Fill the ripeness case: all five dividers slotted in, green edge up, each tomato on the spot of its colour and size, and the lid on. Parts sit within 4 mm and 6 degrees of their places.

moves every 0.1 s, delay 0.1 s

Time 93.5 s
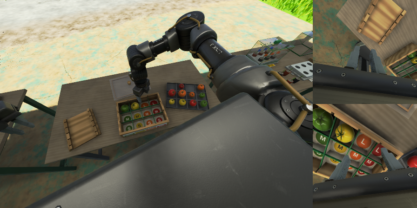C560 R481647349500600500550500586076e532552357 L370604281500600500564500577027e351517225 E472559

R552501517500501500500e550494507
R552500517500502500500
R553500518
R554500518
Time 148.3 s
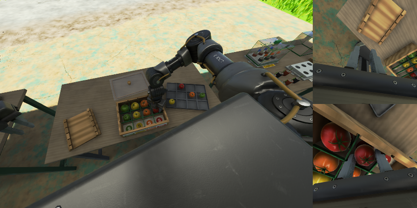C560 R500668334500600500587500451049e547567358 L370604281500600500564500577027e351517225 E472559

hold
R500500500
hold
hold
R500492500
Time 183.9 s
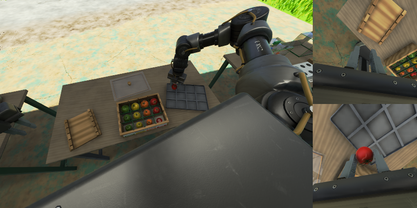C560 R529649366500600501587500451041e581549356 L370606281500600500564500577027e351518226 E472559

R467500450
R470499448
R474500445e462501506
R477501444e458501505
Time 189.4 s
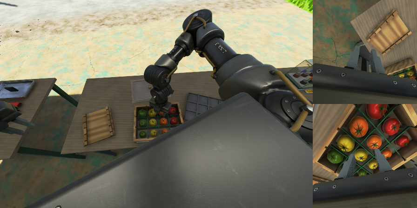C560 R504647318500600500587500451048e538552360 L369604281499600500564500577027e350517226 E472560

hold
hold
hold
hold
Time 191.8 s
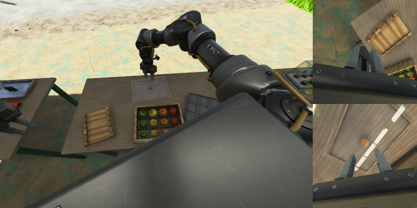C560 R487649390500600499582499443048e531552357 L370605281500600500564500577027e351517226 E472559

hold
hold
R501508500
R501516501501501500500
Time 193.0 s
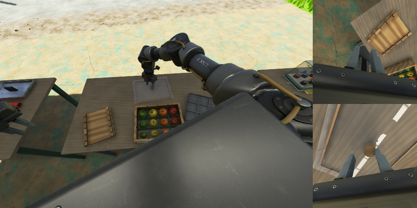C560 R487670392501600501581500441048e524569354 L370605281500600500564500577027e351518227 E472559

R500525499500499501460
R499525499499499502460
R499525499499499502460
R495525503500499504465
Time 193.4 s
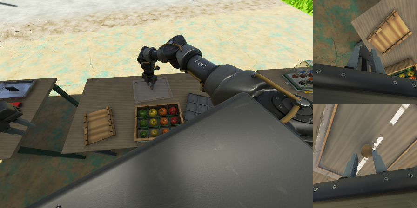C560 R489670392503600500581497441028e522570355 L370605281500600501564500577027e350518228 E472559

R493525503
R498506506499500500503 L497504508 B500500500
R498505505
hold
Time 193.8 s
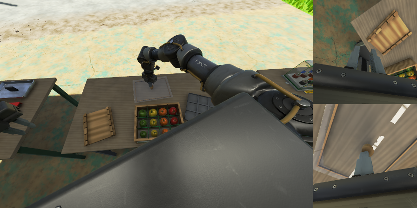C560 R488669392502600500581498442009e523569354 L370605281500600500564500577027e351518228 E472560

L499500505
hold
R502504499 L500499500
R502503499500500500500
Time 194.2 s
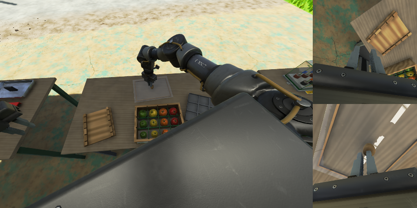C560 R488669392502600500581498442009e523569353 L370605281500600500564500577027e351518226 E472559

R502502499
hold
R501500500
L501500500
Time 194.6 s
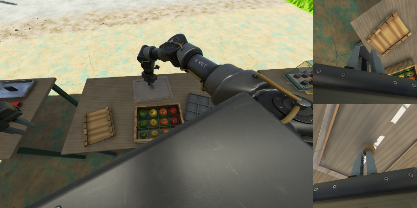C560 R488669392502600500581498442009e523568352 L370605281500600500564500577027e351517226 E472559

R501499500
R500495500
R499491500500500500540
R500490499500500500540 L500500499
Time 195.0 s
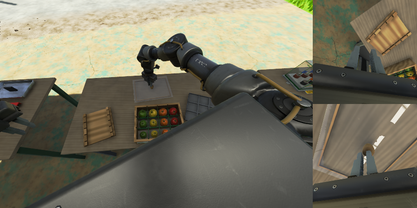C560 R488668392502600500581498442009e523568352 L370605281500600500564500577027e351517226 E472559

R503491499500500501540
R506494499500500501540 L500500499
R507497499500500501540
R507500499500500501537
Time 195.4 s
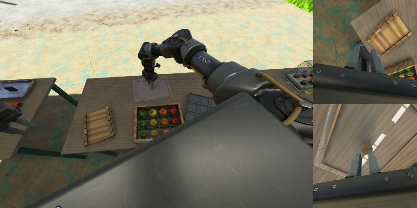C560 R489665391501600500581499442032e528565355 L370605281500600500564500577027e351518226 E472559

R506502500
R503506499500500501500
R501510499
R500514500
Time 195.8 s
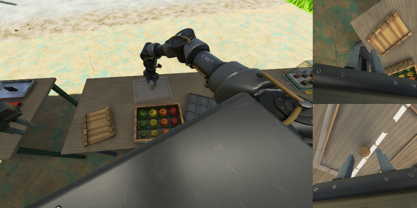C560 R491666391500600500581500442055e530565355 L370605281500600500564500577027e351518226 E472559

R500516500
R500517500
R500515500
R500511500
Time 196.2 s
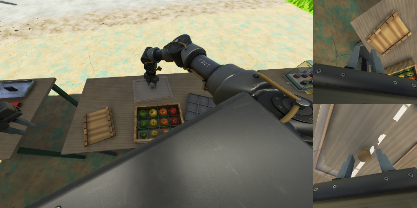C560 R491673391500600500581500442055e528570354 L370605281500600500564500577027e351518226 E472559

R500507500
R500503500
R500501500
hold
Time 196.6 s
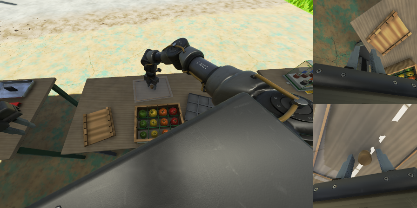C560 R491675391500600500581500442055e527572353 L370605281500600500564500577027e351518226 E472559

R501500500500500500460
R501500500500500500460
R500500500500500500460
R500500500500500500461
hold
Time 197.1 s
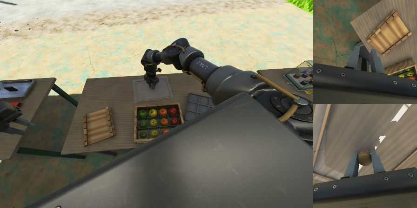C560 R491675391500600500581500442029e527572353 L370605281500600500564500577027e351518226 E472559

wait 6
R501500500
hold
hold
R501492500
R501483500
R500470500
R500461499
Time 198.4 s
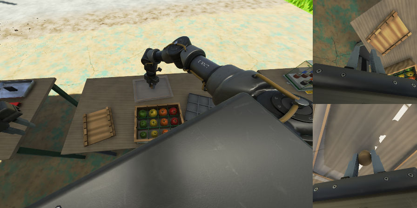C560 R491672391500600500581500442029e530568354 L370605281500600500564500577027e351518225 E472559

R499456500
R500456498
R502457488e518466508
R504459477500501500500
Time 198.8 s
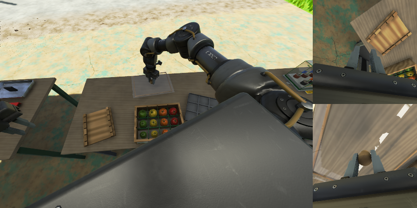C560 R491655391500600500581500442029e536555358 L370605281500600500564500577027e351518226 E472560

R507469462500502500500
R509482451
R510492444499501500500
R509498444499501500500
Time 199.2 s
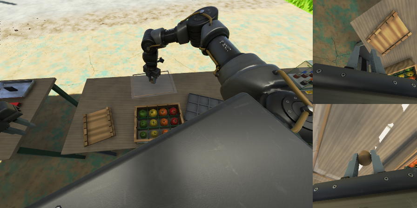C560 R494645375500600501580501440029e548549360 L370605281500600500564500577027e351518226 E472559

R509500443499502500500e513500501
R509500443
R509499443499502500500
R510500443
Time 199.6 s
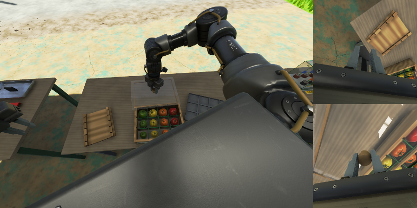C560 R497645352500600501578501438029e552550360 L370606281500600500564500577027e351518226 E472559

R510500443499501500500e489504499
R509500444499501499500e479495500
R509500444499501499500e472494498
R509499445499501500500e470498496
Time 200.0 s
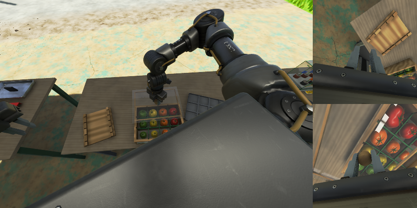C560 R500645333500600500577500436029e548550359 L370605281500600500564500577027e351518226 E472559

R508502452499501500500e470505495
R507505461
R505510476
R502511488500500500500
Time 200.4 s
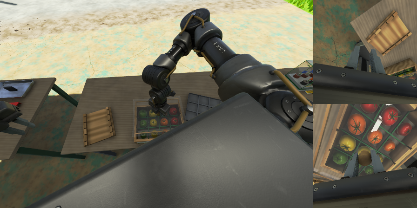C560 R504646312500600500576500435029e534552358 L370604281500600500564500577027e351517226 E472560

R501508496 L500500500
hold
R500499500
hold
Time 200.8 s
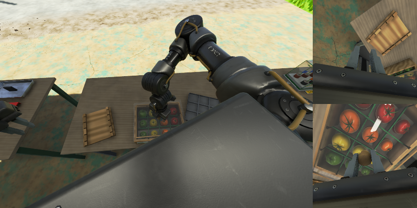C560 R504649310500600500576500435029e533555357 L370604281500600500564500577027e351517225 E472559

hold
R501506501501500499500
R501512502
R501514502502500499500
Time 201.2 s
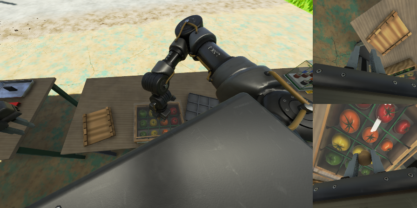C560 R504649311500600500576500435029e533556357 L370604281500600500564500577027e351517226 E472559

R500510501
R500507500501501499500
R500504499
R498501497
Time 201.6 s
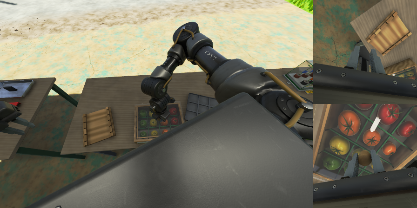C560 R504655311502600502576500434029e532560356 L370604281500600500564500577027e351517225 E472559

R497500496
R497501497499500501500
R499503499498499502500
R500503500498500502500
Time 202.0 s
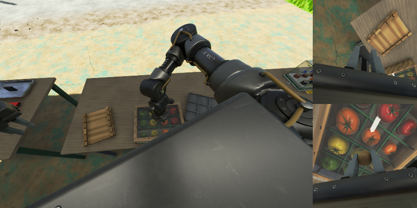C560 R503656310502600501576500435029e532562356 L370604281500600500564500577027e351517225 E472559

R501503501
hold
hold
hold
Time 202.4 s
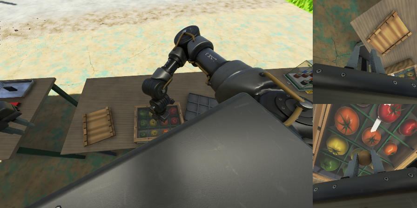C560 R504657310500600500576500434029e534563357 L370604281500600500564500577027e351517225 E472559

hold
R500501500500500500521
hold
hold
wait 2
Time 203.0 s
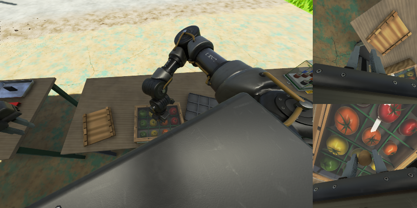C560 R504657310500600500575500434043e534563357 L370604281500600500564500577027e351517226 E472559

hold
hold
hold
R500493500
R500484500
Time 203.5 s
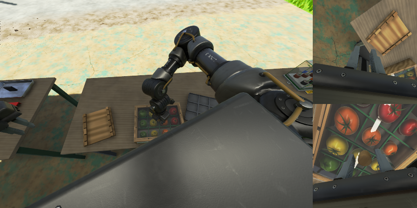C560 R504657310500600500575500434050e534563357 L370604281500600500564500577027e351517226 E472559

R500471500
R500461499500500500540e495460502
R500456500500500499540e491446499
R500458500500500499540e493444497
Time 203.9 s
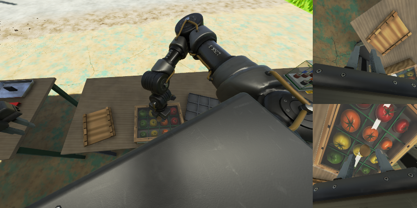C560 R504643310500600500576500435066e532549357 L370606281500600500564500577027e351518226 E472560

R500468500500500500540e499458497
R501479499500500500530
R501489500
hold
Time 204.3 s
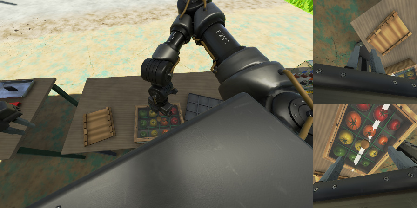C560 R504633310500600500575500434110e531536356 L370605281500600500564500577027e351518226 E472560

R500500500
hold
hold
R500500500
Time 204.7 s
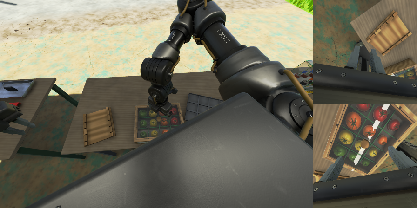C560 R504633310500600500575500434110e531535356 L370605281500600500564500577027e351518226 E472559

hold
hold
hold
hold
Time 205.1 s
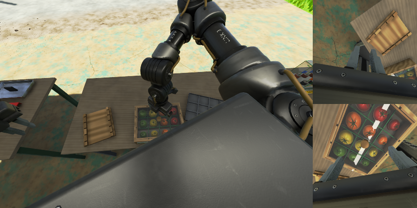C560 R504633310500600500576500434110e531535356 L370605281500600500564500577027e351518226 E472559

hold
hold
hold
hold
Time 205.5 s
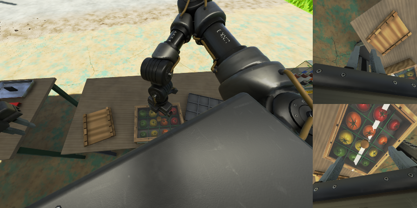C560 R504633310500600500576500434110e531535356 L370605281500600500564500577027e351518226 E472559

done
